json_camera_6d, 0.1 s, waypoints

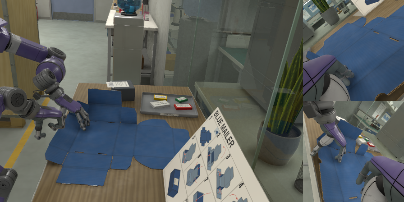R -347 114 968, 1 86 51, 65 -40 65, 30, tips 16 16 107, 16 78 108, 6 44 75, -10 40 66. L -336 106 1172, -4 91 42, -99 -8 8, 84, tips 14 4 125, 21 -101 126, 4 -89 127, -12 -107 122. Base. Camera 636, 8 -90 -42
{"right": {"position": [-0.347, 0.114, 0.968], "rotation": [-0.761, -0.325, 0.561, 0.648, -0.397, 0.650], "gripper": 0.030, "thumb": [0.016, 0.016, 0.107], "index": [0.016, 0.078, 0.108], "middle": [0.006, 0.044, 0.075], "ring": [-0.010, 0.040, 0.066]}, "left": {"position": [-0.336, 0.106, 1.172], "rotation": [-0.108, 0.415, -0.903, -0.993, -0.085, 0.080], "gripper": 0.084, "thumb": [0.014, 0.004, 0.125], "index": [0.021, -0.101, 0.126], "middle": [0.004, -0.089, 0.127], "ring": [-0.012, -0.107, 0.122]}, "base": [0.000, 0.000, 0.000]}

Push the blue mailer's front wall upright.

{"right": {"position": [-0.346, 0.115, 0.968], "rotation": [-0.761, -0.325, 0.561, 0.648, -0.396, 0.650], "gripper": 0.030, "thumb": [0.015, 0.016, 0.108], "index": [0.016, 0.077, 0.107], "middle": [0.006, 0.044, 0.075], "ring": [-0.010, 0.040, 0.067]}, "left": {"position": [-0.337, 0.108, 1.174], "rotation": [-0.108, 0.414, -0.904, -0.993, -0.096, 0.074], "gripper": 0.096, "thumb": [0.015, 0.011, 0.123], "index": [0.022, -0.105, 0.124], "middle": [0.004, -0.111, 0.124], "ring": [-0.012, -0.106, 0.121]}, "base": [0.000, 0.000, 0.000]}
